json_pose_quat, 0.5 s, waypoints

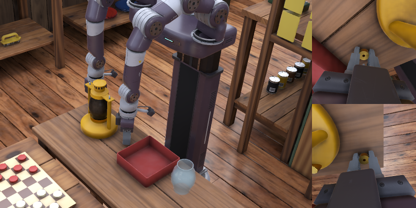R 369 -119 819, 0 0 -100, 1 -100 0, 25. L 413 136 814, 0 0 -100, -72 -70 0, 23. Base. Camera 1351 1140 1983, -60 -55 -58, -71 70 8
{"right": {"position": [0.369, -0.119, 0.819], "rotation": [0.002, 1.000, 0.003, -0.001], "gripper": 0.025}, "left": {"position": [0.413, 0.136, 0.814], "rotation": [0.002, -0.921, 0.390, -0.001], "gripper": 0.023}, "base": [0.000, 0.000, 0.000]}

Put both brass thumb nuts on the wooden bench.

{"right": {"position": [0.370, -0.118, 0.811], "rotation": [0.001, 1.000, 0.002, -0.001], "gripper": 0.000}, "left": {"position": [0.414, 0.135, 0.812], "rotation": [-0.001, -0.922, 0.386, -0.002], "gripper": 0.000}, "base": [0.001, -0.001, 0.001]}
